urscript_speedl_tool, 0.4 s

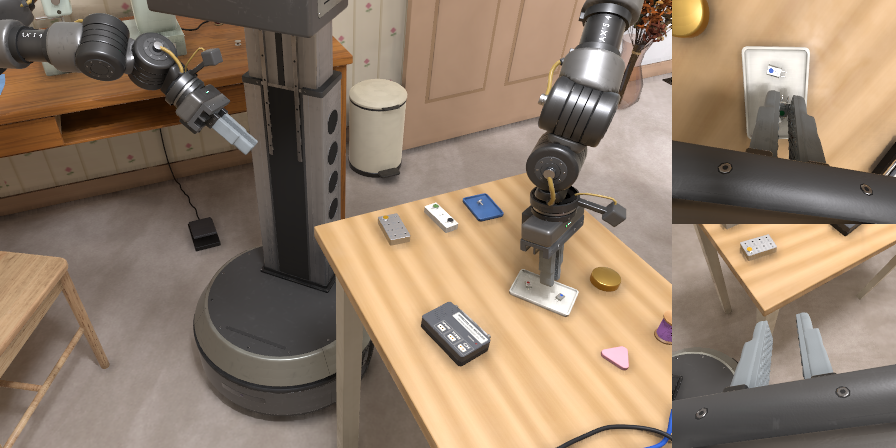R -158 539 859, 74 60 -28, -9 -33 -94, 23. L 344 662 658, 15 98 -14, -70 0 -71, 10. Camera 714, 0 64 77, 100 0 0

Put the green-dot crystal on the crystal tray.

speedl(in_tool([0.000, 0.000, 0.000, 0.00, 0.00, 0.00]), a=5) # right
rq_move(201) # right
speedl(in_tool([-0.019, -0.011, 0.066, 0.02, 0.01, -0.03]), a=5) # left
rq_move(255) # left
